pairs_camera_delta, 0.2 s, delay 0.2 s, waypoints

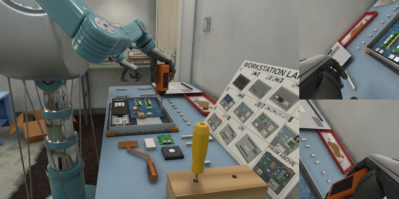R 53 -84 846, 7 97 23, 91 -15 38, 36, tips 10 18 124, 21 68 125, 4 71 125. L -107 -100 1177, 0 95 30, -100 2 -7, 28, tips 16 -17 107, 16 -77 108, 6 -43 74. Base. Camera 348, 0 -95 -30

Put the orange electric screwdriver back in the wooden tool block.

R: position x=+0 y=-5 z=-1 rotation rx=+0.3 ry=-13.9 rz=-4.3 grip=-15 thumb thumb_x=+20 thumb_y=+32 thumb_z=-11 index index_x=-1 index_y=-17 index_z=-6 middle middle_x=+0 middle_y=-10 middle_z=-3 | L: position x=-1 y=+0 z=+0 grip=-1 thumb thumb_x=+0 thumb_y=+0 thumb_z=+0 index index_x=+0 index_y=+0 index_z=+0 middle middle_x=+0 middle_y=-1 middle_z=-1 | base forward=+0 left=+0 turn_left=+0.0
